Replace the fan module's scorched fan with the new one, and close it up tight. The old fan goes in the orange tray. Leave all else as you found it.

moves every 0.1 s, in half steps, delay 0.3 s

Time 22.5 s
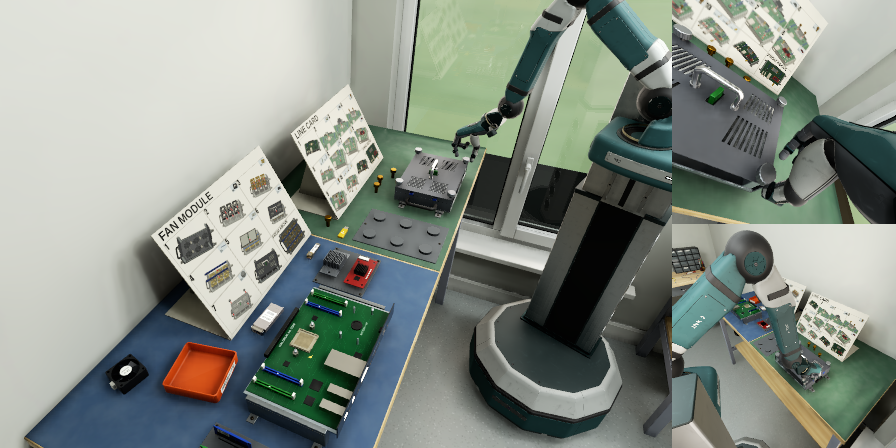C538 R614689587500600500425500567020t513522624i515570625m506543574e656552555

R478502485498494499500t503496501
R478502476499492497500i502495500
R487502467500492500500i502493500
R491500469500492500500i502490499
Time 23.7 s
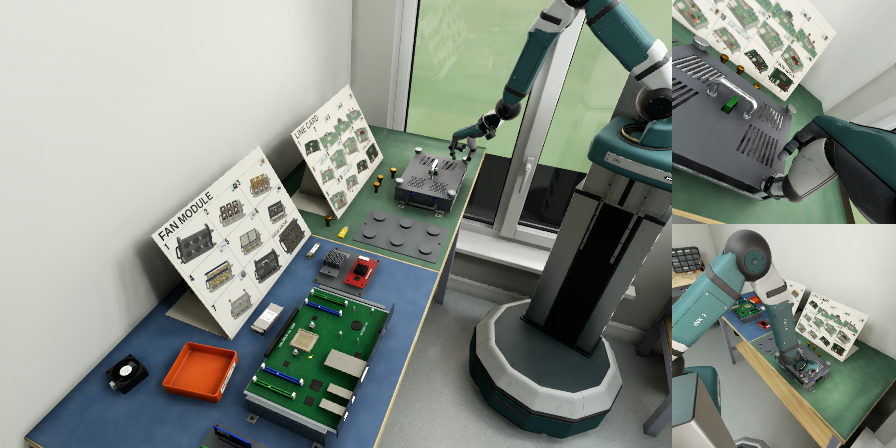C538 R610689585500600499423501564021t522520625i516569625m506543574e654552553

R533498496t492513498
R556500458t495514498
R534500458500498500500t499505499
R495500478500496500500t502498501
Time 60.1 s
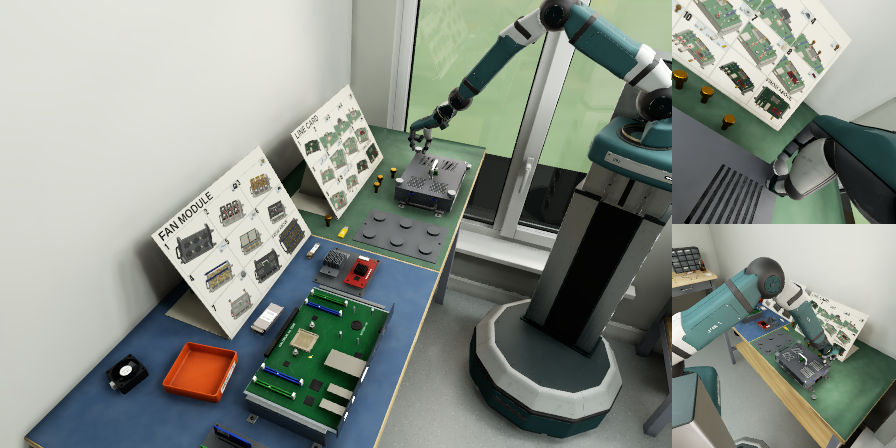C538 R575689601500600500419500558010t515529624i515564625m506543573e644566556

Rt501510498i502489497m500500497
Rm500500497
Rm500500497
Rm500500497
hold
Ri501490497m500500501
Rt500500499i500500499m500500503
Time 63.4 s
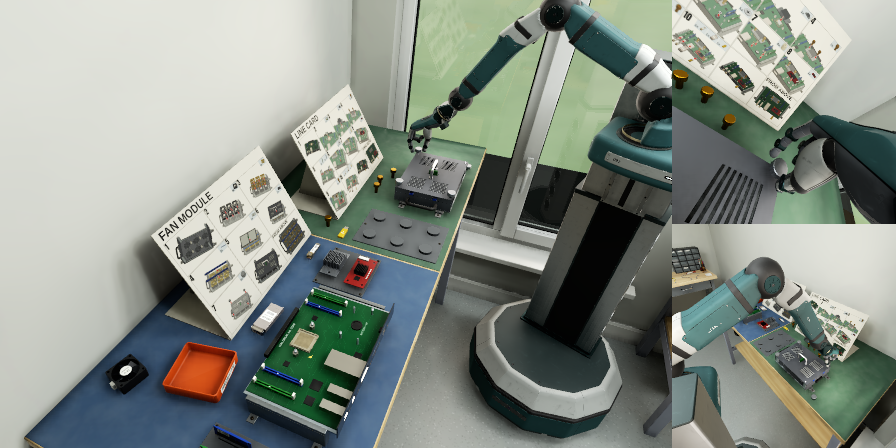C538 R575689601500600500419500558010t505529625i527565625m507544576e644566556

Rt503511498i499488498
Rt501515497i501485497
Rt498512497i502487497
hold
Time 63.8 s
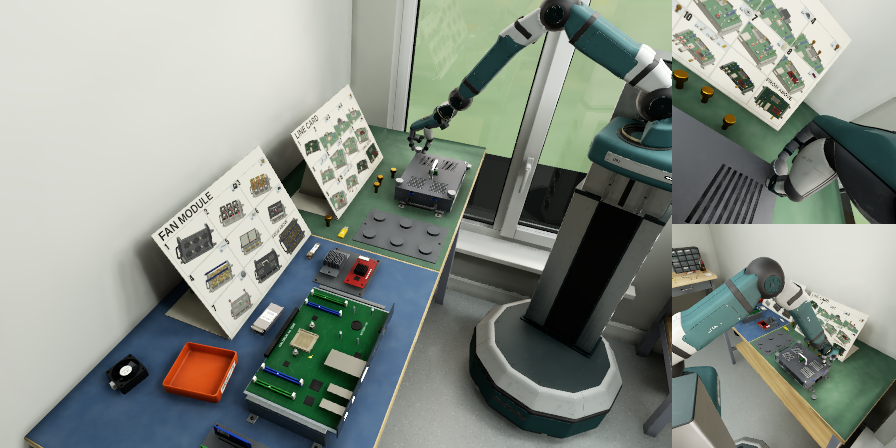C538 R575689601500600500419500558010t516529624i515565625m507544576e644566556

Rt497512497i504487496
Rt497513497i505487496
Rt496515497i505486496
Rt497516497i504486496
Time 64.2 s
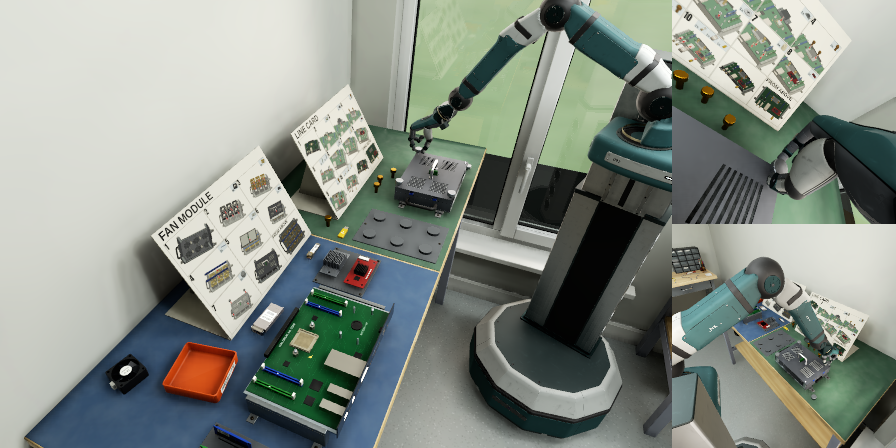C538 R575689601500600500419500558009t515530624i516564625m507544576e644566556

Rt498516497i503485496
Rt500516497
Rt502516498i499486496
Rt496502500i503499500
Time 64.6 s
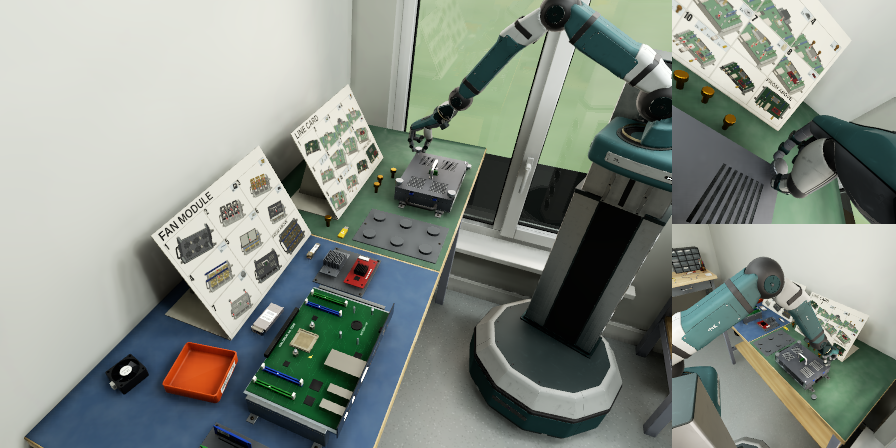C538 R575689600500600500419500558005t507532624i525560625m507544576e644566556

Rt495500500i505502500
Rt496498500i504504500
Rt501495500i499506500
Rt509493500i492508500
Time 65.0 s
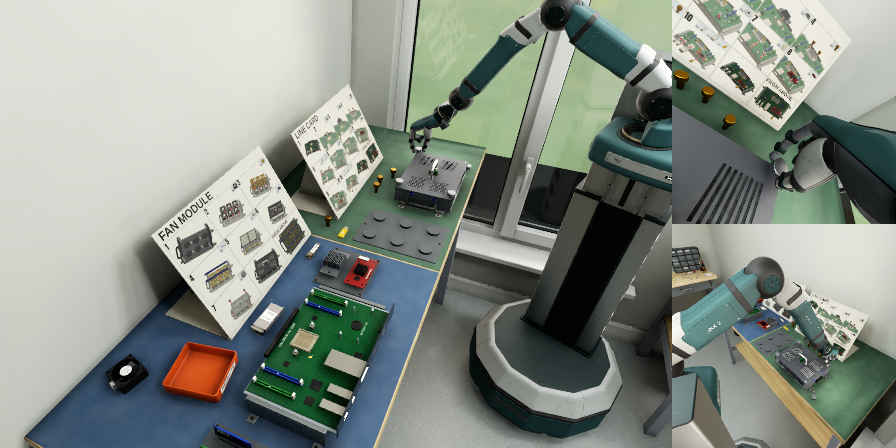C538 R575689601500600500419500558002t501534624i530558625m507544576e644566556

Rt515492500i486507500
Rt514495499i486505500
Rt509501499i491498500
Rt504509498i497491498
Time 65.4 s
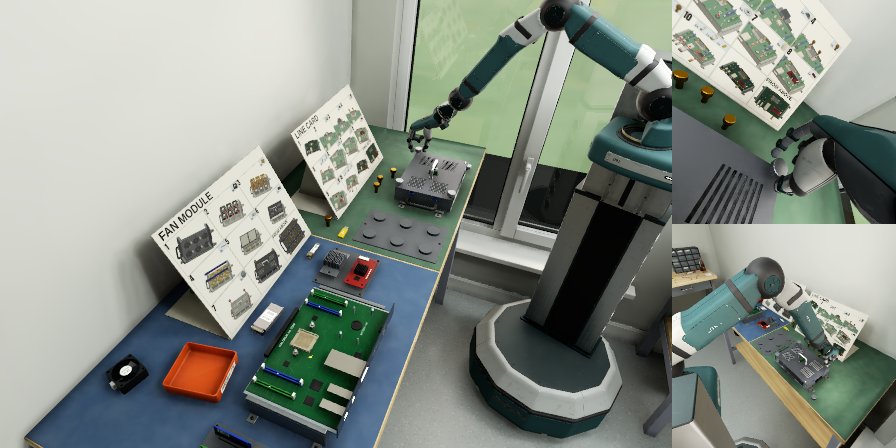C538 R575689601500600500419500558013t508528625i524566625m507544576e644566556

Rt501514497i501485497
Rt498513498i502486497
hold
Rt497512497i503487496
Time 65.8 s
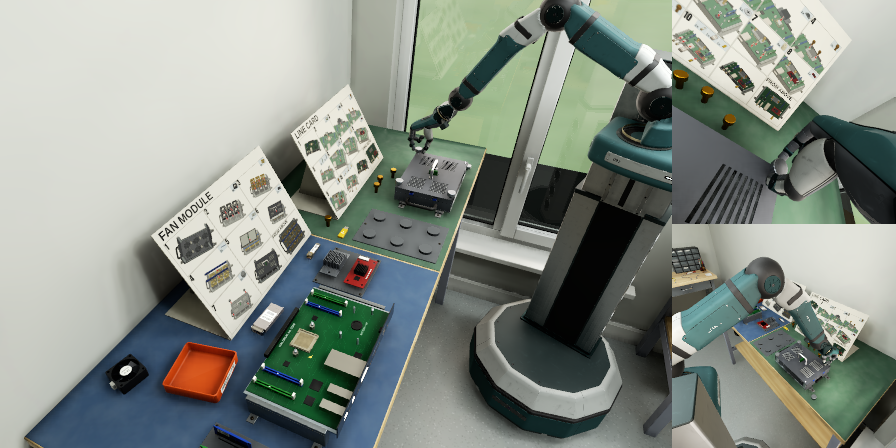C538 R575689601500600500419500558009t516530624i515564625m507544576e644566556

Rt497513497i504487496
Rt496514497i505486496
Rt497515497i505486496
Rt498516497i504486496
Rt499516497i502486496
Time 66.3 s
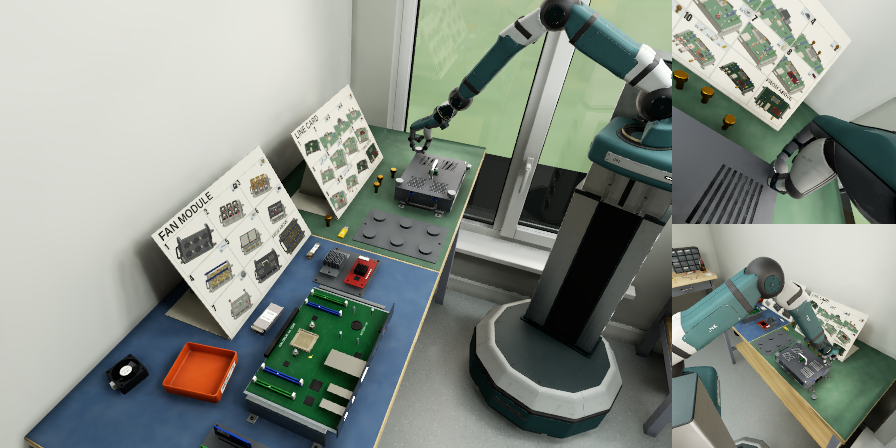C538 R575689601500600500419500558009t513530624i518563626m507544576e644566556

Ri500486496
Rt496503500i502498500
Rt496500500i504501500
Rt495498500i504503500
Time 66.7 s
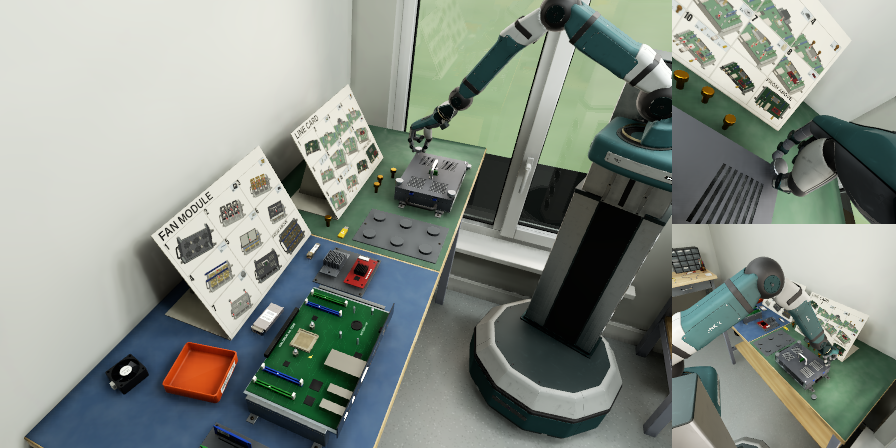C538 R575689600500600500419500558004t506533624i526560625m507544576e644566556

Rt499497500i501504500
Rt506494500i495507500
Rt512493500i488507500
Rt514494500i486505500
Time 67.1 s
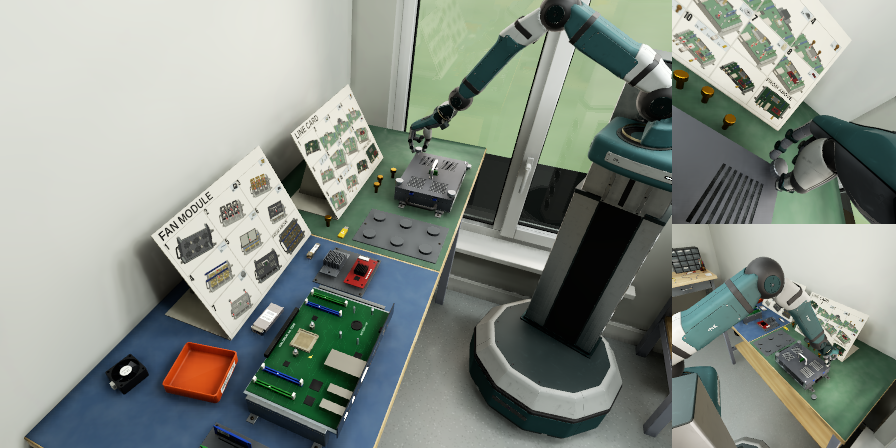C538 R575689601500600500419500558005t500532625i530561625m507544576e644566556

Rt510499499i490500499
Rt506506499i496493499
Rt502513498i500487498
Rt501515497i502486497
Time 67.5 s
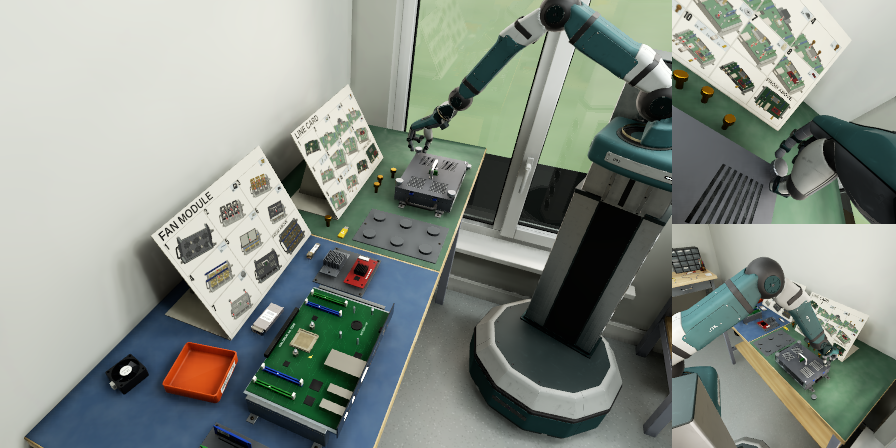C538 R575689601500600500419500558016t513525625i517568626m507544576e644566556

Rt498512497i502487497
hold
Rt498512497
Rt498512497i503487497
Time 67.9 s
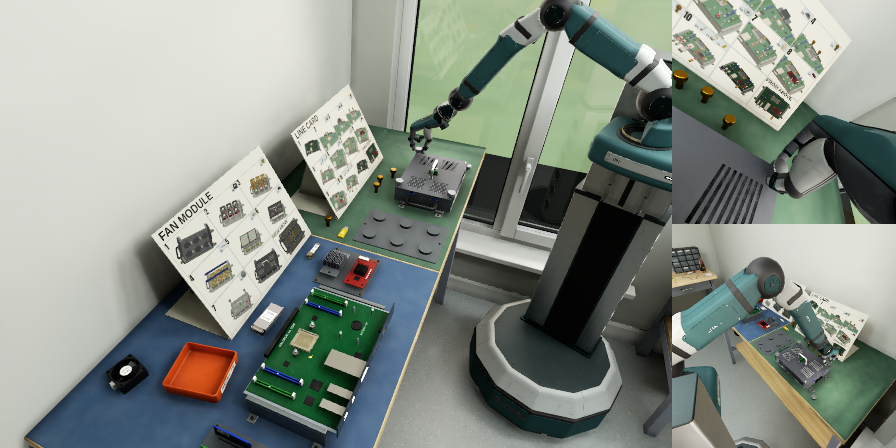C538 R575689601500600500419500558009t516530624i515564625m507544576e644566556

Ri503487496
Rt498512497i503487496
Rt499513497
Ri502488496
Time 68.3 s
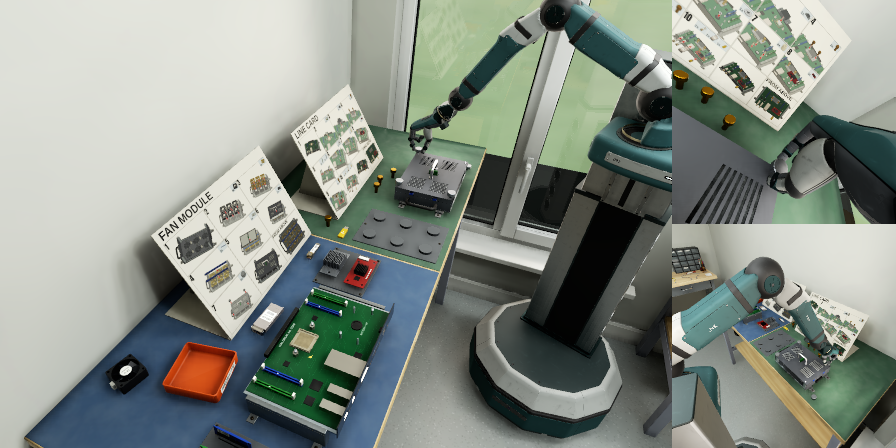C538 R575689601500600500419500558009t514530624i516564626m507544576e644566556

hold
Rt501499500i502502500
Rt500496500i501505500
Rt501495500
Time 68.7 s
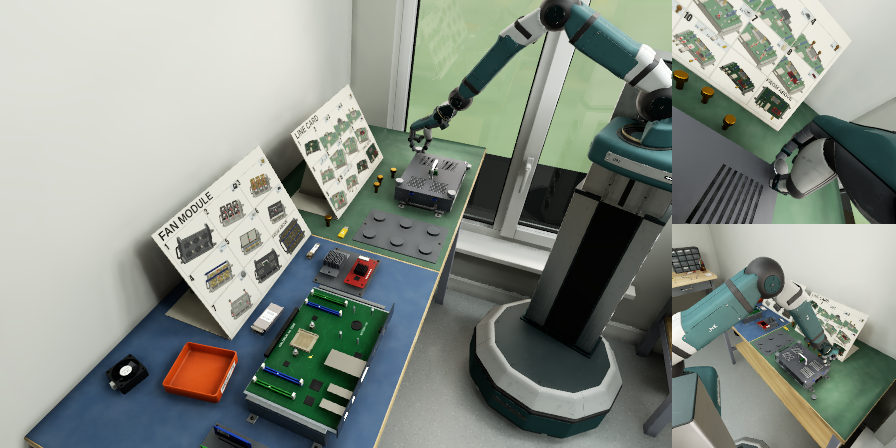C538 R575689601500600500419500558009t511530624i519563626m507544576e644566556

Rt502497500i498503500
Rt504498500i496502500
Rt505499500i495501500
Rt505501500i497499500
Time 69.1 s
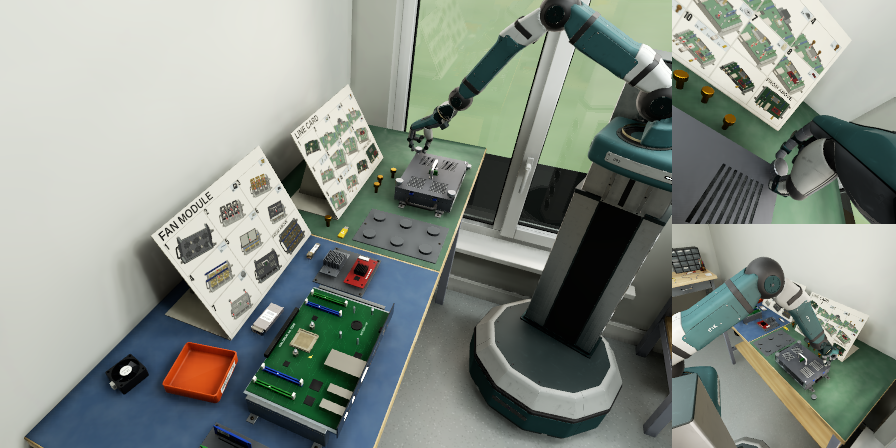C538 R575689601500600500419500558015t511526624i520567626m507544576e644566556

Rt503505499i499495499
Rt501511498i501489498
Rt501515497i502486497
Rt497513497i502487497
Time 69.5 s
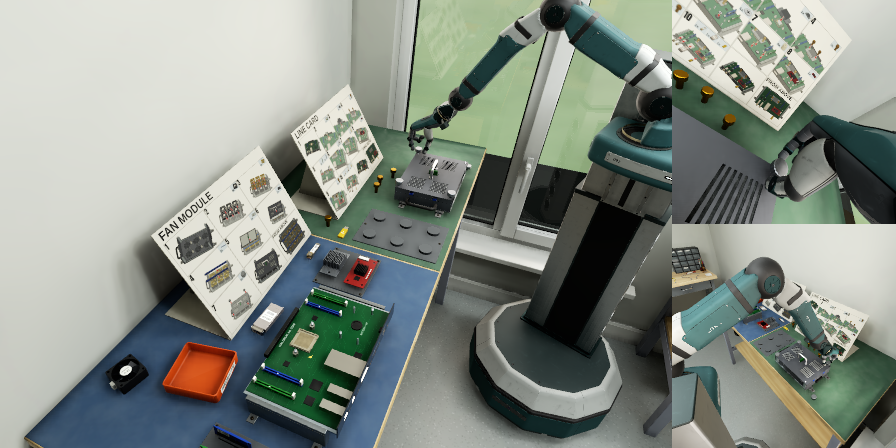C538 R575689601500600500419500558016t516525625i515568626m507544576e644566556

hold
hold
hold
hold
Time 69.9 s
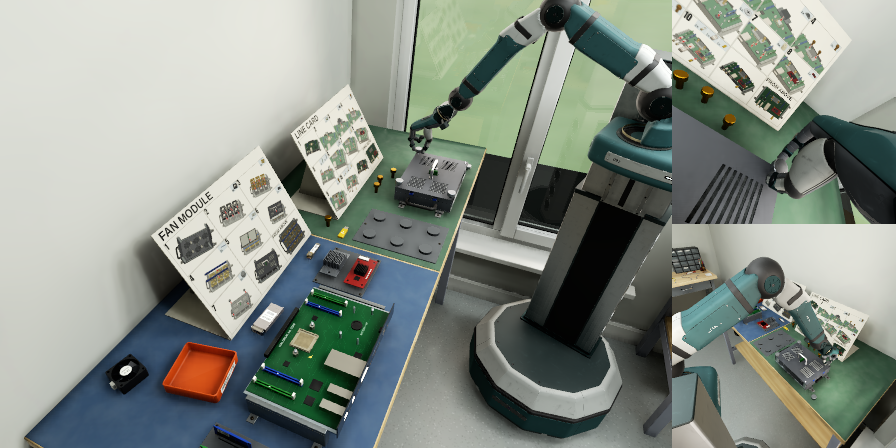C538 R575689601500600500419500558009t516530624i516564625m507544576e644566556

hold
hold
hold
hold
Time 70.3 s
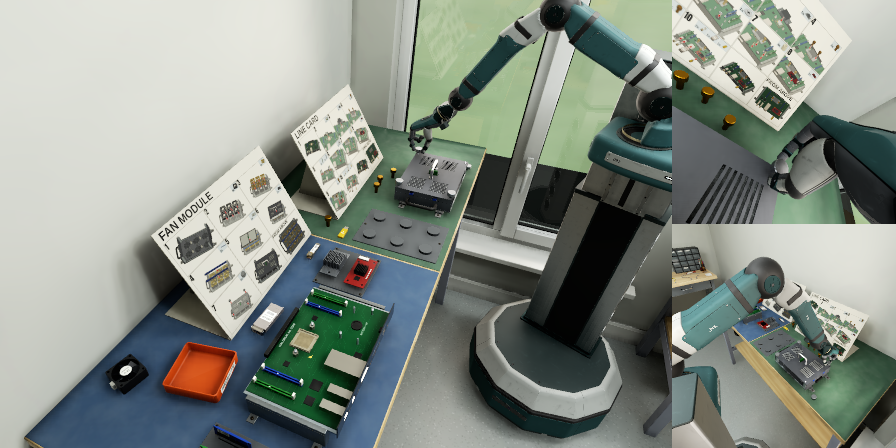C538 R575689601500600500419500558009t514530624i516564625m507544576e644566556

Rt502511497i501489497
Rt502504499i500496499
Rt502496500i500503500
Rt501495500i500504500
Rt500496500
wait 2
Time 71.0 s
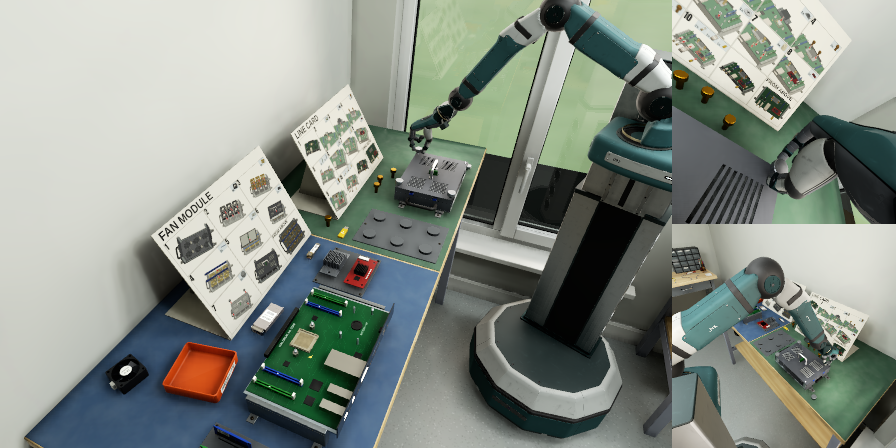C538 R575689601500600500419500558012t516528624i516566626m507544576e644566556

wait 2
Rt499500500m500500498
hold
Rt500505500i500495500
Rt500505500
Ri500495500
Rt499500500i500498499
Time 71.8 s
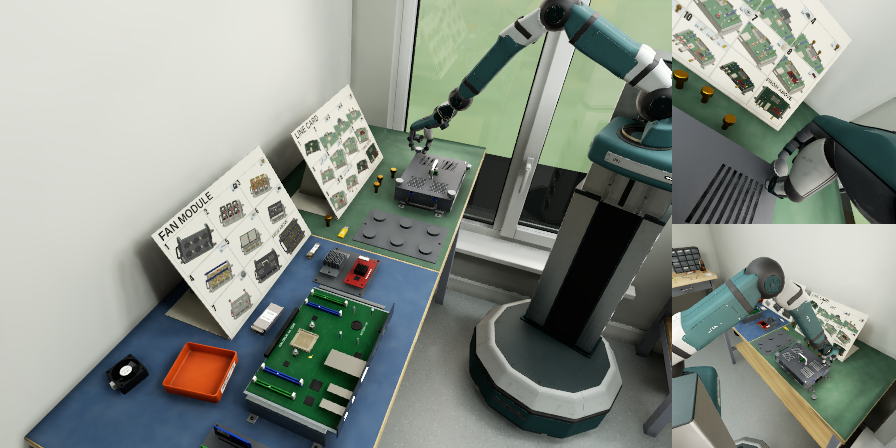C538 R575689601500600500419500558015t515526624i516567626m507544574e644566556

Rt500504499i500495498m500500499
Rt501508498i501491497m500500497
Rt501511497i501489497
R500496500m500500497
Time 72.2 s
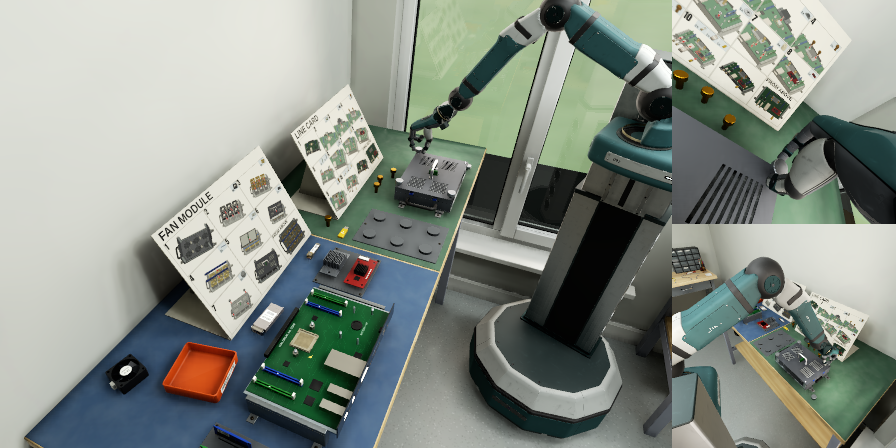C538 R575689601500600500419500558011t515528624i515565625m507544574e644566556

R500494500t501509498m500500497
Rm500500497
Rm500500497
Rm500500497
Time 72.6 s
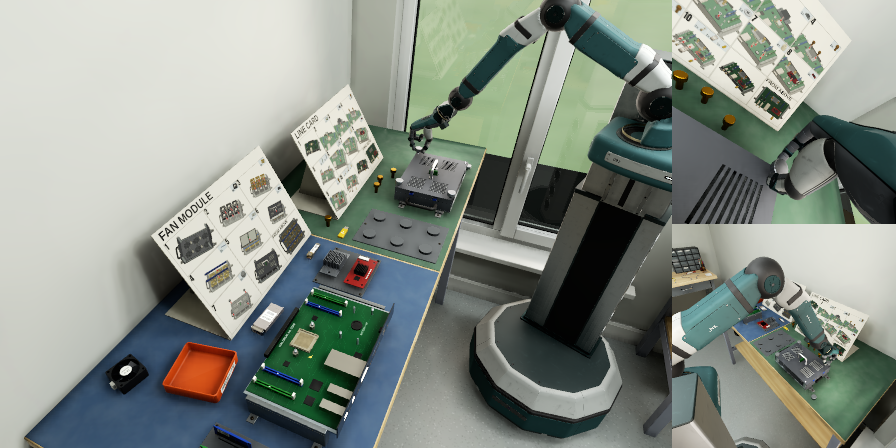C538 R575688601500600500419500558010t515529624i515564625m507544570e644566556

hold
R501496498m500500497
R504476500
R517460502500502500500m500500497
R551466505500506500500
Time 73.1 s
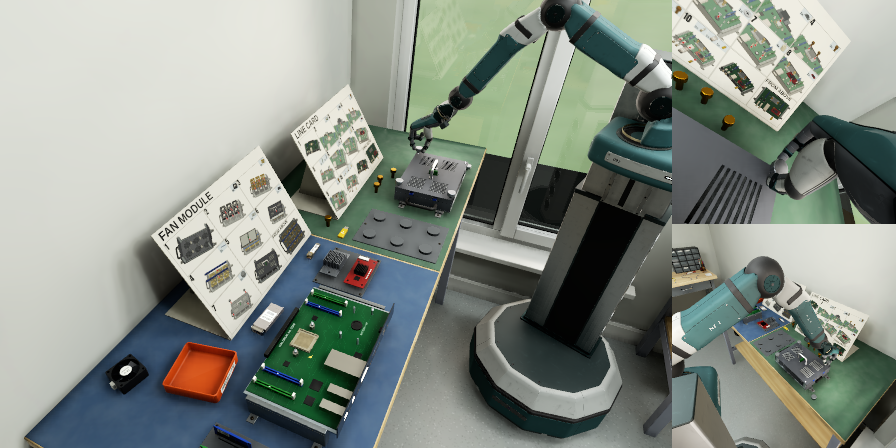C538 R575688601500600500419500558010t515529624i515563625m507544567e644565556

R583482507500512500500
R600494509500514500500
R605500509500514500500
R607500510498516499500
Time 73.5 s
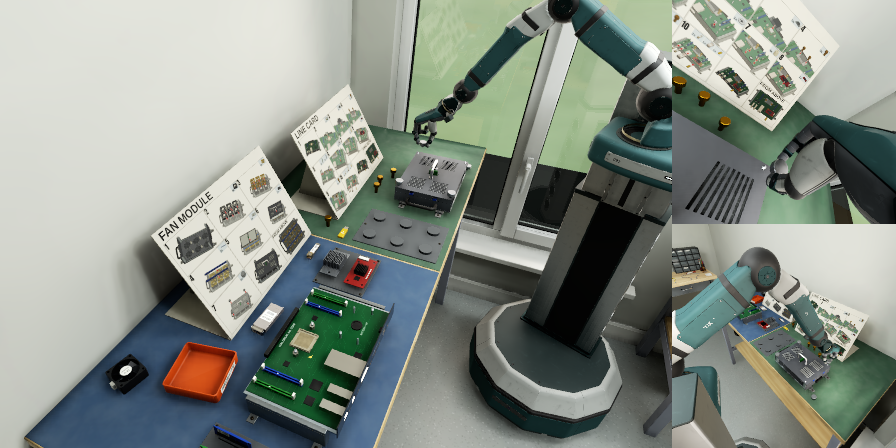C538 R583682601500600500421500561010t515529624i515563625m507544563e650557555

R607500512498518499500
R607504512500518500500
R602514510501516498500
R574546507499512497500
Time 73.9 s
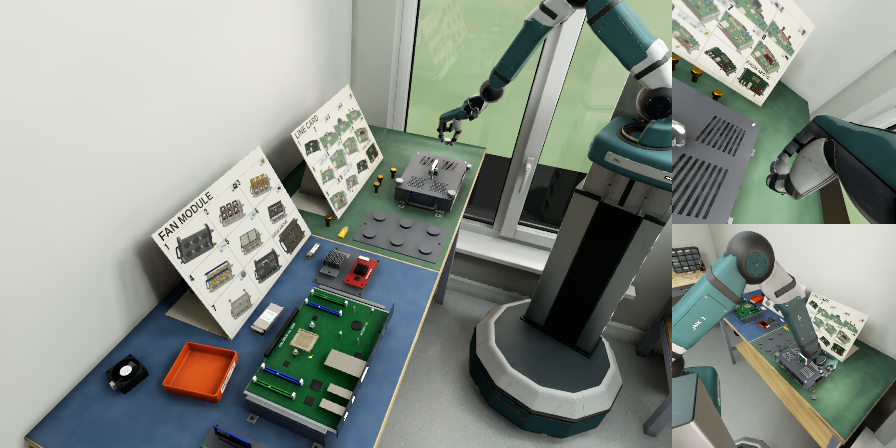C538 R605681603499600500429500570010t515529624i515563625m507544563e660550557

R544578506499508497500
R519588507
R507580504
R504556500
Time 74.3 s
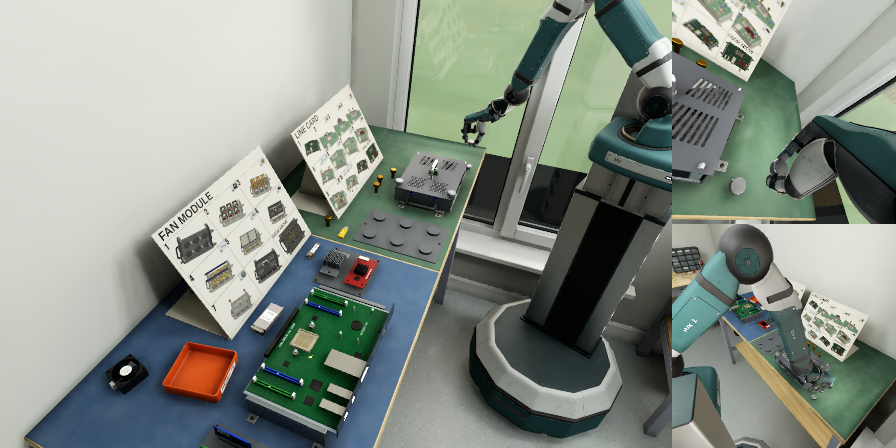C538 R624688604500600500437500577010t515529624i515563625m507544563e662554564

R502534501
R502516501
Rt500510497i501491498m500501499
hold
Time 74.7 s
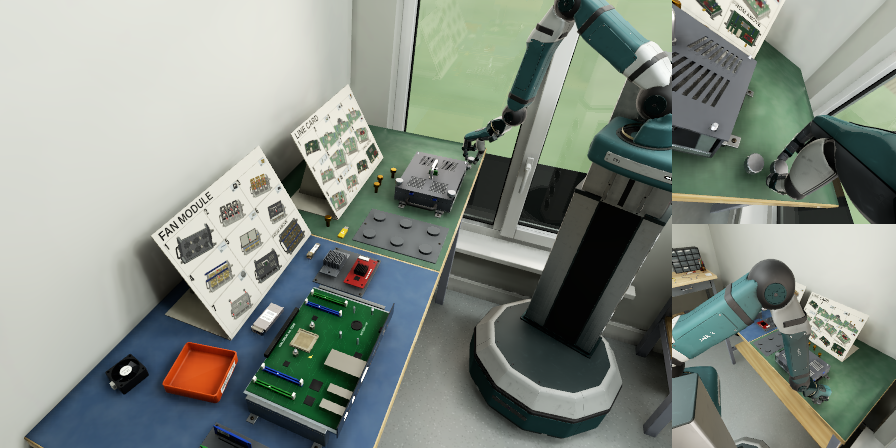C538 R625703605500600500437501578010t515529624i515563625m507544563e658565570

hold
Rt500504499i501495499
Rt500499501i500499500m500499501
Rt500497500i500502499
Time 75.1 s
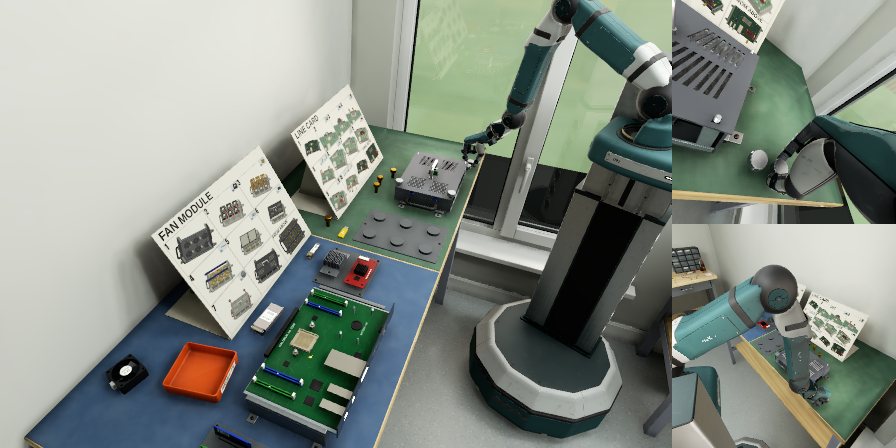C538 R625705605500600500437500578010t515529624i515564625m507545562e658566570

Rt501496500i500503500
hold
Rt500499500
R500488500t500496500i500505500m500499504
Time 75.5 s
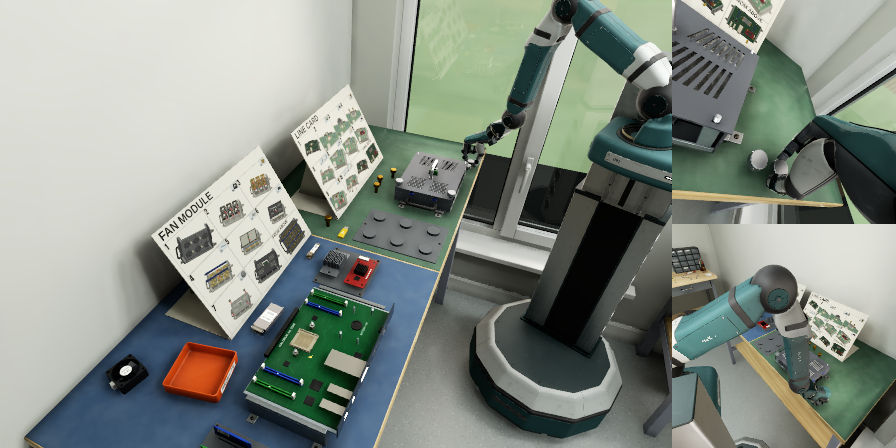C538 R625705605500600500437500578013t515527624i515565625m507544563e658566570

R500464500m499500506
R499438502m499500506
R500414500m499500506
R492404494500498500500m500500505
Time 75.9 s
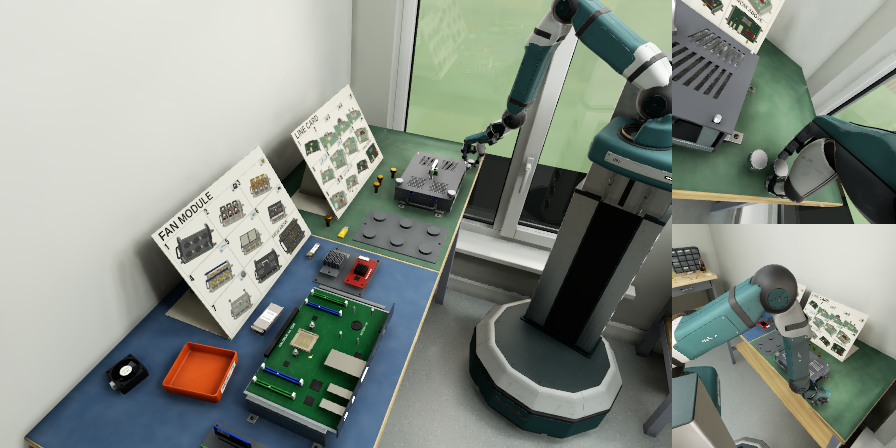C538 R625703605500600500437501578018t515524624i515569625m507544565e659563569

R479404483500494500500m500499503
R458426468500488500500m500500502
R432460452500482500500
R418488440498478499500
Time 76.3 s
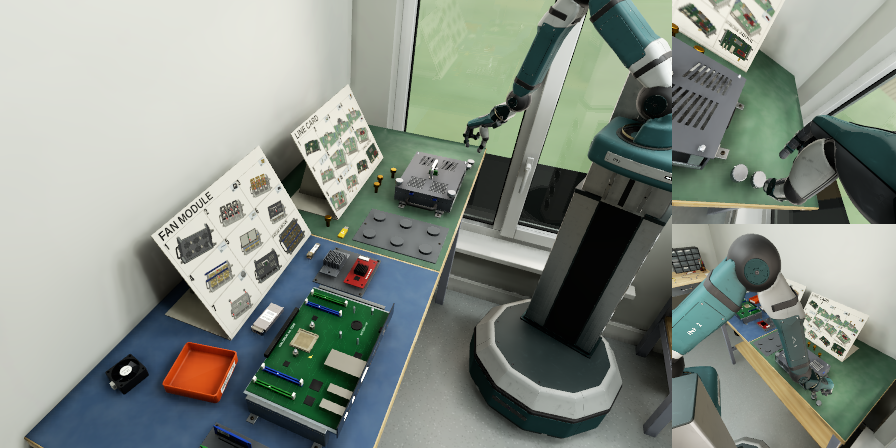C538 R624684604500600500436500577021t515521624i515572625m506543572e666547559

R411496437498476499500
R410498434500476500500
R411500432499476502500
R410502429499478502500
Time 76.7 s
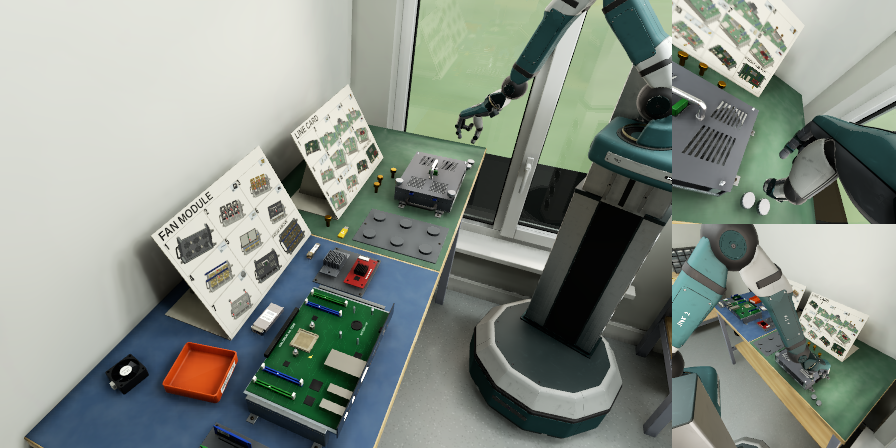C538 R610676593500600500426500567021t515521624i515572625m506543574e661544550

R410502429499478502500
R411500432500478500500
R413500431500480500500
R412498430499480502500
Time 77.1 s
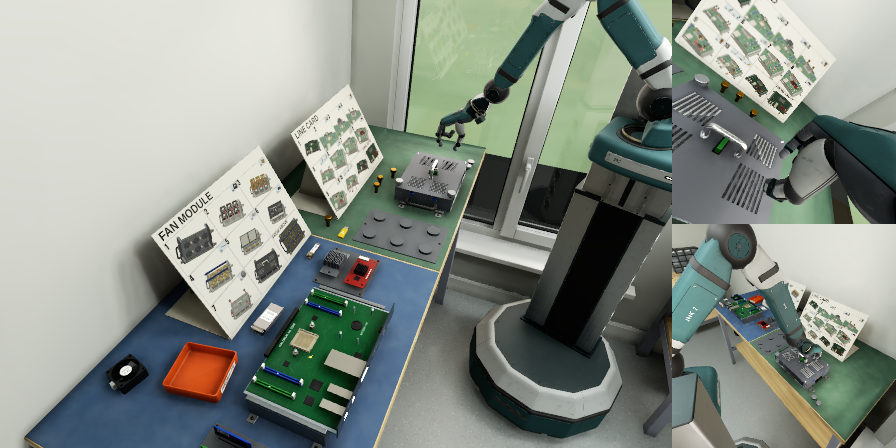C538 R591676579500600500415500553021t515521624i515572625m506543574e653547543

R412500430499482502500
R413500433499482502500
R413500433500482500500
R422516440499486502500
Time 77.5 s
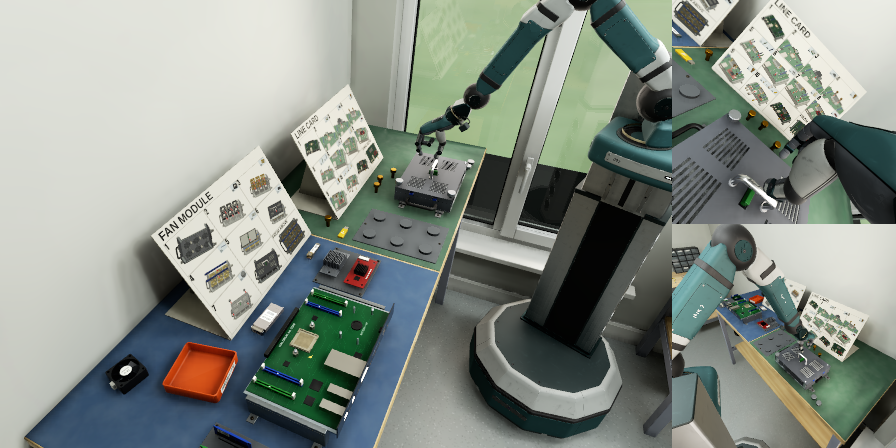C538 R572676565501600500408500539021t515521624i515572625m506543574e645552537

R442544454499490502500
R466558470499494502500
R486556487
R499538497
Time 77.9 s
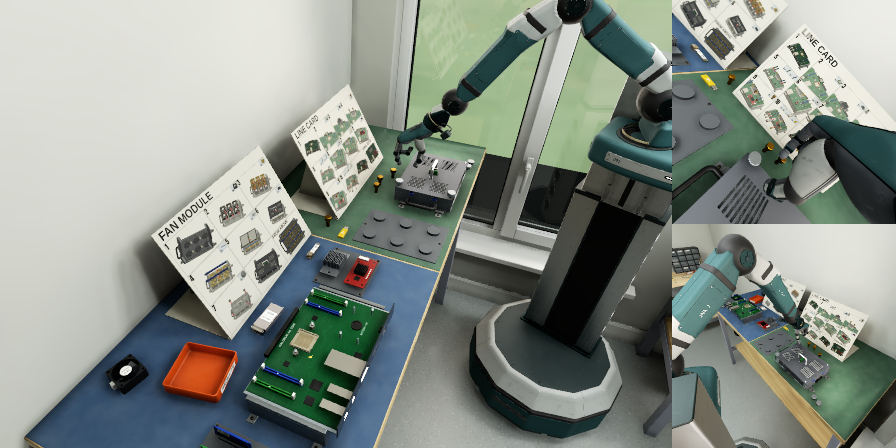C538 R554679552501600500404501528021t515521624i515572625m506543574e636560532

R503516499
hold
hold
hold
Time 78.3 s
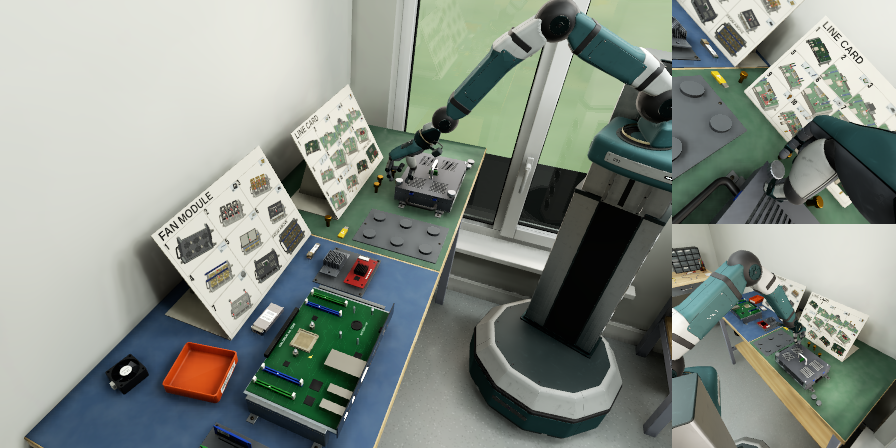C538 R551689550500600500404500527021t515521624i515572625m506543574e632567532

R526500510500502500500t500502500i500497500
R548500516500504500500t500506499i501493499m500500499
R527500504500502500500t500502500i500497500m500500501
R497502488500498500500t500504499i501491498m500500499
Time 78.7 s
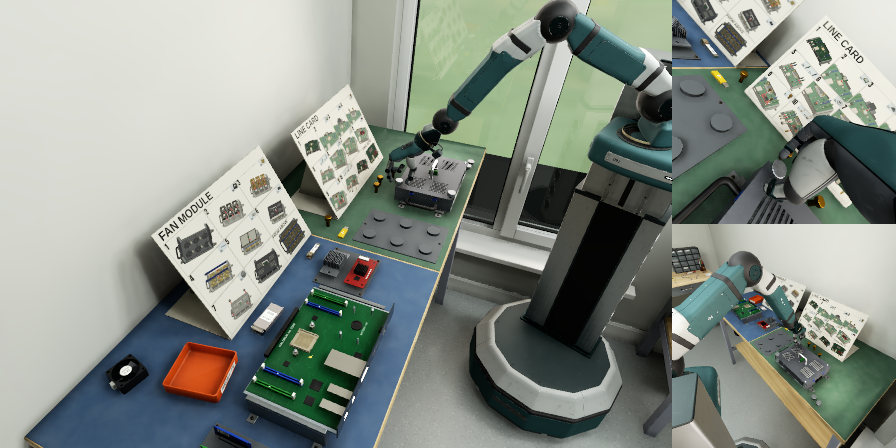C538 R553689551500600500404500527021t516522624i515572625m506543574e633566532

R487502476501494498500t500506499i502487498m500500497
R491500469501494498500t500507499i502486498
R502500463500494500500m500500497
R505500467m500500497
